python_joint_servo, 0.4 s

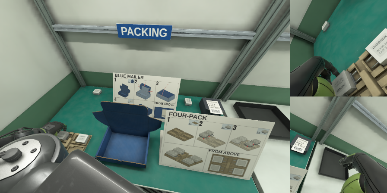R joints 83 69 -47 100 76 -93 25, 483 -389 388, 0 0 -100, 100 0 0, 96, tips 15 -12 123, 21 106 124, 4 106 125, -13 107 122, -28 104 102. L joints 79 132 -129 114 7 -15 61, 118 601 33, -8 25 -97, -95 -31 -1, 28, tips 15 -17 124, 15 -76 126, 6 -44 64, -10 -43 57, -22 -42 52. Torso joints 456. Base. Camera 92 37 627, 63 32 -71, 45 -89 0
right.servo_j([1.442, 1.213, -0.826, 1.753, 1.328, -1.618, 0.438])
right.gripper.move(0.096)
right.move_thumb(0.015, -0.012, 0.123)
right.move_index(0.021, 0.106, 0.124)
right.move_middle(0.004, 0.106, 0.125)
right.move_ring(-0.013, 0.107, 0.122)
right.move_little(-0.028, 0.104, 0.102)
left.servo_j([1.372, 2.298, -2.257, 1.987, 0.122, -0.269, 1.065])
left.gripper.move(0.028)
left.move_thumb(0.015, -0.017, 0.124)
left.move_index(0.015, -0.076, 0.126)
left.move_middle(0.006, -0.044, 0.064)
left.move_ring(-0.010, -0.043, 0.057)
left.move_little(-0.022, -0.042, 0.052)
torso.move(0.456)
base.move(0.000, 0.000, 0.000)

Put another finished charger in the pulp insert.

right.servo_j([1.443, 1.212, -0.827, 1.753, 1.328, -1.618, 0.438])
left.servo_j([1.219, 2.271, -2.100, 2.027, 0.213, -0.274, 1.081])
left.gripper.move(0.053)
left.move_thumb(0.015, -0.001, 0.124)
left.move_index(0.015, -0.094, 0.126)
left.move_middle(0.006, -0.044, 0.071)
left.move_ring(-0.010, -0.041, 0.061)
left.move_little(-0.022, -0.041, 0.055)
